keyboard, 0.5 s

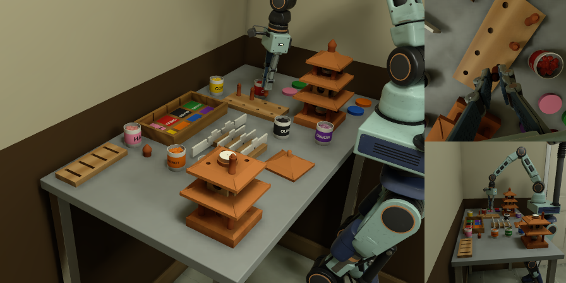R 210 651 1516, -9 100 -2, -23 0 97, 14. Base. Camera 748, 2 51 86, 100 -4 0

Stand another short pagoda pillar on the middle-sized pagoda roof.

> a27 r65 s86 x5
